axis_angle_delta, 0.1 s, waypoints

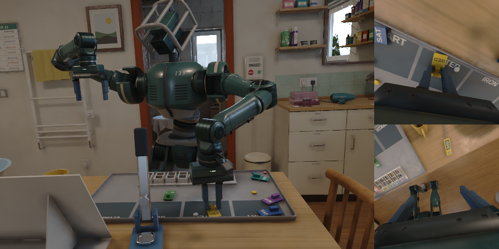R 352 -224 1111, 0 0 -100, 0 -100 0, 110. L 565 282 827, 0 0 -100, 43 -90 0, 24. Base. Camera 1239 435 1191, -94 -30 -19, -29 95 -5

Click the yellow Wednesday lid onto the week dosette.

right position: 0.0 0.0 0.0
left position: 0.0 0.1 0.0; rotation: -0.13 -0.88 0.45 0.1
base: 0.0 0.0 0.0
